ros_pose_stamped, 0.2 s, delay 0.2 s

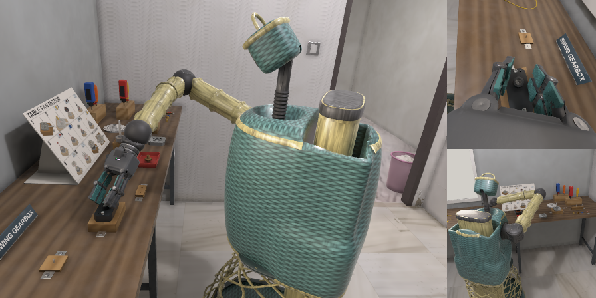R 452 352 889, -3 76 -65, 100 5 1, 40. Base. Camera -164 948 1397, 36 -85 -38, -91 -41 6
pose: {position: {x: 0.4521, y: 0.3516, z: 0.8889}, orientation: {x: -0.624, y: -0.658, z: -0.293, w: 0.303}}
gripper: {position: 0.0397}
base: {forward: 0.0000, left: 0.0000, turn_left: 0.000}

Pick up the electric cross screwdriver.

pose: {position: {x: 0.4835, y: 0.3171, z: 0.9160}, orientation: {x: -0.624, y: -0.658, z: -0.293, w: 0.302}}
